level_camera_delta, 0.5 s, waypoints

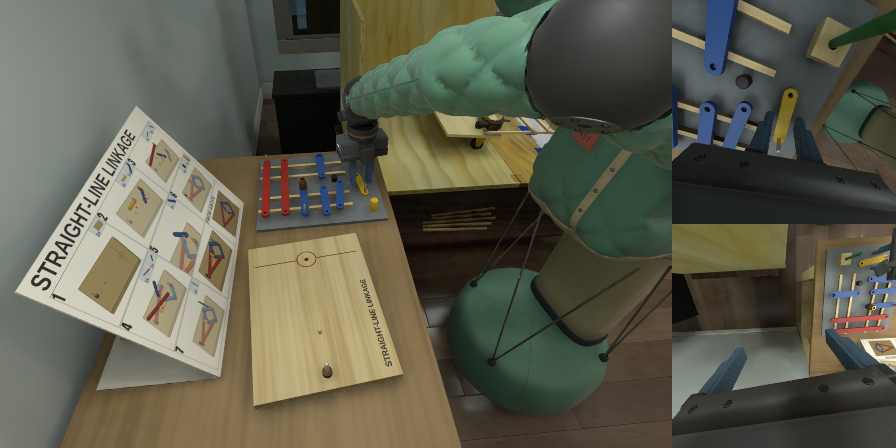R -100 255 985, 0 100 0, 26 0 -97, 110. L 54 544 704, 1 100 0, 97 -1 26, 29. Camera 576, -1 71 71, 100 1 0

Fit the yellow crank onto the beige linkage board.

R501499500500500500500 L501510500500500500500
